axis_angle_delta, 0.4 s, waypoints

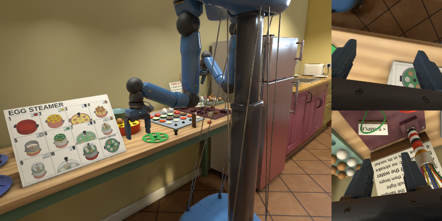R 461 -281 233, 37 -5 -93, 22 98 3, 47. L 121 513 107, 0 1 -100, 0 100 1, 94. Base. Camera -673 974 446, 76 -60 -25, -63 -78 -5

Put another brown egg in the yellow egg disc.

right position: 3.7 -13.2 -6.8; rotation: 0.20 0.74 -0.65 21.3
left position: 0.1 0.0 0.0; rotation: 0.65 0.76 -0.01 0.1
base: 0.0 0.0 0.0
